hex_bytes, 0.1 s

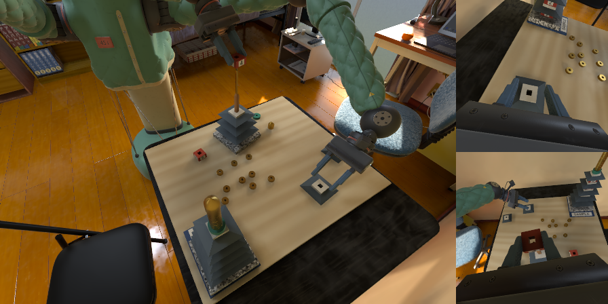R 12 262 550, 50 67 -55, -74 0 -67, 37. L 261 518 316, -61 67 -43, -58 0 82, 53. Camera 1319, -3 77 64, 100 4 0

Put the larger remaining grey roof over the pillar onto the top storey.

7D57FD82C7EB7FE811B617B080884C80080080084F
